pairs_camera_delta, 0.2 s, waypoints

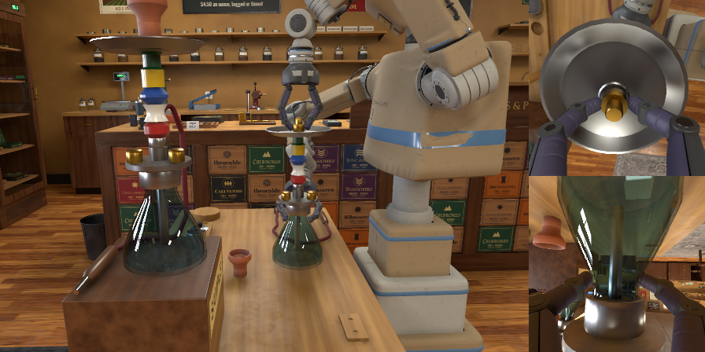R 91 110 1043, -13 65 -75, 99 3 -15, 50, tips 0 -34 146, 0 32 146. L 89 -130 981, 0 97 22, 98 -5 19, 26, tips 0 19 145, 0 -23 147. Base. Camera 462, -1 -97 -22

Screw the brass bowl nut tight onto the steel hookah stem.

R: position x=+3 y=+3 z=+0 rotation rx=+0.3 ry=-0.3 rz=-0.2 grip=-15 thumb thumb_x=+0 thumb_y=+24 thumb_z=-7 index index_x=+0 index_y=-34 index_z=-12 | L: position x=+1 y=+0 z=-1 rotation rx=+0.0 ry=-0.3 rz=-0.3 grip=+7 thumb thumb_x=+0 thumb_y=+6 thumb_z=+0 index index_x=+0 index_y=-3 index_z=-1 | base forward=+0 left=+0 turn_left=+0.0
